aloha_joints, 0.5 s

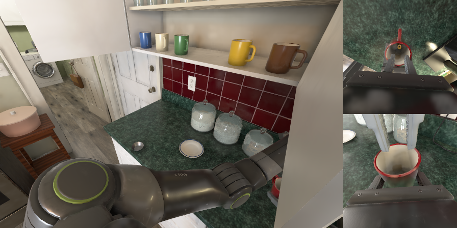R joints 20 -7 89 27 -58 -43, 642 -54 85, 68 52 -52, 65 -75 9, 75. L joints 64 -14 50 8 -106 68, 642 -48 175, 1 -13 -99, 64 -76 11, 25. Torso joints 861. Camera 123 59 678, 61 57 -55, 68 -73 0
[1.118, -0.244, 0.867, 0.133, -1.850, 1.179, 0.22, 0.344, -0.113, 1.553, 0.466, -1.016, -0.750, 0.68, 0.861]

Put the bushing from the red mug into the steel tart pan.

[1.046, -0.263, 0.802, 0.100, -1.697, 1.157, 0.22, 0.343, -0.113, 1.555, 0.467, -1.016, -0.751, 0.59, 0.861]
